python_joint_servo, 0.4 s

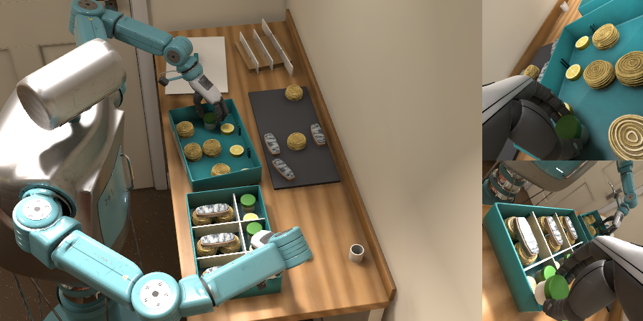R joints 90 29 -74 67 116 -89 -96, 543 -128 117, 16 13 -98, -64 77 -1, 35, tips 15 22 124, 21 72 125, 4 72 125. L joints 100 122 -108 134 84 -42 -10, 301 426 46, 0 0 -100, -94 34 0, 35, tips 15 -22 124, 21 -71 125, 4 -72 125. Torso joints 276. Base. Camera 603 -1042 1386, -10 69 -71, 99 14 0
right.servo_j([1.573, 0.511, -1.297, 1.174, 2.022, -1.549, -1.671])
right.gripper.move(0.035)
right.move_thumb(0.015, 0.022, 0.124)
right.move_index(0.021, 0.072, 0.125)
right.move_middle(0.004, 0.072, 0.125)
left.servo_j([1.751, 2.133, -1.883, 2.338, 1.468, -0.739, -0.178])
left.gripper.move(0.035)
left.move_thumb(0.015, -0.022, 0.124)
left.move_index(0.021, -0.071, 0.125)
left.move_middle(0.004, -0.072, 0.125)
torso.move(0.276)
base.move(0.000, 0.000, 0.000)

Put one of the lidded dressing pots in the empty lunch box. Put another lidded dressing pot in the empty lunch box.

right.gripper.move(0.020)
right.move_thumb(0.016, 0.031, 0.122)
right.move_index(0.020, 0.065, 0.124)
right.move_middle(0.004, 0.067, 0.124)
left.servo_j([1.750, 2.131, -1.888, 2.337, 1.464, -0.735, -0.178])
left.gripper.move(0.037)
left.move_thumb(0.015, -0.020, 0.124)
left.move_index(0.021, -0.073, 0.125)
left.move_middle(0.004, -0.074, 0.125)
